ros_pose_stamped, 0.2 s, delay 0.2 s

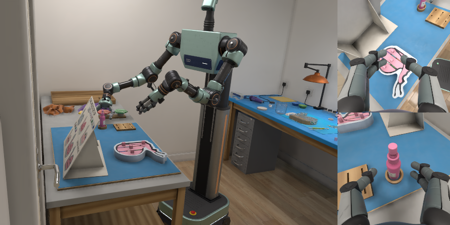R 576 -359 82, 53 62 -58, 77 -64 2, 74, tips 0 -46 146, 12 45 147, -12 45 147. L 613 87 250, 32 -56 -76, -94 -27 -21, 30, tips 0 24 146, 12 -23 147, -12 -23 147. Base. Camera 1546 1242 691, -67 -69 -29, -73 68 8
right_pose: {position: {x: 0.5755, y: -0.3587, z: 0.0817}, orientation: {x: -0.804, y: -0.381, z: -0.417, w: 0.185}}
right_gripper: {position: 0.0744}
right_thumb: {thumb_x: 0.0000, thumb_y: -0.0463, thumb_z: 0.1458}
right_index: {index_x: 0.0115, index_y: 0.0451, index_z: 0.1466}
right_middle: {middle_x: -0.0115, middle_y: 0.0454, middle_z: 0.1471}
left_pose: {position: {x: 0.6126, y: 0.0866, z: 0.2499}, orientation: {x: 0.727, y: -0.594, z: 0.322, w: 0.121}}
left_gripper: {position: 0.0297}
left_thumb: {thumb_x: 0.0000, thumb_y: 0.0239, thumb_z: 0.1458}
left_index: {index_x: 0.0115, index_y: -0.0230, index_z: 0.1468}
left_middle: {middle_x: -0.0115, middle_y: -0.0230, middle_z: 0.1468}
base: {forward: 0.0000, left: 0.0000, turn_left: 0.000}

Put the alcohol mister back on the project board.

right_pose: {position: {x: 0.5507, y: -0.3866, z: 0.1241}, orientation: {x: -0.804, y: -0.381, z: -0.418, w: 0.186}}
right_gripper: {position: 0.0750}
right_thumb: {thumb_x: 0.0000, thumb_y: -0.0467, thumb_z: 0.1458}
right_index: {index_x: 0.0115, index_y: 0.0456, index_z: 0.1466}
right_middle: {middle_x: -0.0115, middle_y: 0.0459, middle_z: 0.1471}
left_pose: {position: {x: 0.6125, y: 0.0864, z: 0.2500}, orientation: {x: 0.727, y: -0.594, z: 0.322, w: 0.121}}
left_gripper: {position: 0.0299}
left_thumb: {thumb_x: 0.0000, thumb_y: 0.0238, thumb_z: 0.1459}
left_index: {index_x: 0.0115, index_y: -0.0226, index_z: 0.1470}
left_middle: {middle_x: -0.0115, middle_y: -0.0226, middle_z: 0.1470}
